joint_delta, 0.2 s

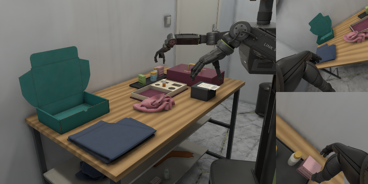R joints 64 57 -62 75 48 -66 50, 625 -449 915, 0 0 -100, 86 -51 0, 58, tips 12 4 105, 20 75 105, 5 75 105, -8 34 55, -18 32 50. L joints -66 68 95 125 90 -81 14, 345 452 1087, 0 0 -100, -100 0 0, 81, tips 13 10 103, 18 -89 104, 3 -90 105, -11 -90 102, -24 -88 86. Torso joints 700. Base. Camera 420 1355 1376, 19 -91 -36, -98 -20 -3

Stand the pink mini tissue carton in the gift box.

R500500500502499499501499t500500500i500500500m500499500l500500500 B500500500
